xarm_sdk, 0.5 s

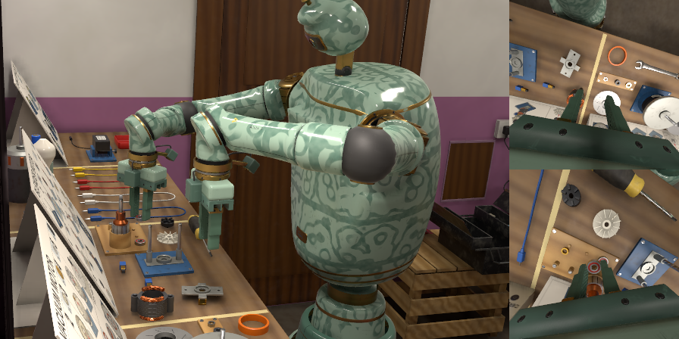R 514 -137 75, 2 1 -100, -63 78 0, 24. L 463 246 170, 0 0 -100, -4 100 0, 40. Base. Camera 829 1399 682, -35 -89 -30, -94 34 7
right.set_servo_cartesian([513.7, -136.9, 75.2, -179.8, 1.0, -141.0])
right.set_gripper_position(186)
left.set_servo_cartesian([462.8, 245.9, 170.0, 179.9, -0.1, -177.8])
left.set_gripper_position(309)
base.move(0.0, 0.0, 0.0)

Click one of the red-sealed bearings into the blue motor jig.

right.set_servo_cartesian([490.1, -27.9, 61.4, -180.2, 0.5, -173.1])
right.set_gripper_position(106)
left.set_servo_cartesian([462.9, 246.1, 169.8, 179.9, -0.2, -177.8])
base.move(0.1, -0.2, 0.0)
